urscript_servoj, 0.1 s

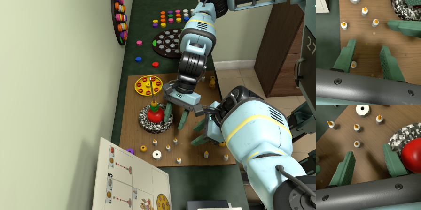R joints 92 21 -95 95 -118 52 25, 508 37 904, 29 44 -85, 83 -55 1, 48. L joints 107 34 -113 127 43 -71 -85, 437 105 922, 51 -10 -86, -19 -98 1, 42. Torso joints 476. Base. Camera 498 485 1535, 8 -64 -77, -100 -3 -8
servoj([1.6128, 0.3593, -1.6518, 1.6627, -2.0603, 0.9132, 0.4399]) # right
rq_move(143) # right
servoj([1.8607, 0.6007, -1.9693, 2.2114, 0.7441, -1.2404, -1.4913]) # left
rq_move(157) # left
set_torso([0.476])
set_base([0.000, 0.000, 0.0000])

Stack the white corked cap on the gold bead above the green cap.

servoj([1.6487, 0.1966, -1.6374, 1.4486, -1.9148, 0.9536, 0.2897]) # right
servoj([1.8616, 0.6098, -1.9723, 2.2302, 0.7520, -1.2599, -1.4793]) # left
